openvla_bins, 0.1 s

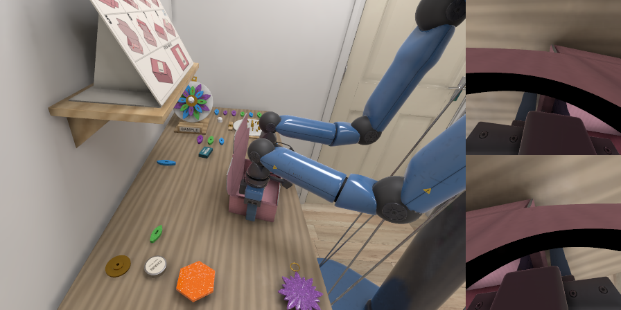R 114 75 958, -5 83 56, 25 -53 81, 23. L 59 184 776, -8 86 51, 24 -48 85, 23. Base. Camera 576, 7 -85 -53

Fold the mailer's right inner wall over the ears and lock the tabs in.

128 127 127 128 128 128 59 128 127 127 128 128 128 78 128 128 128
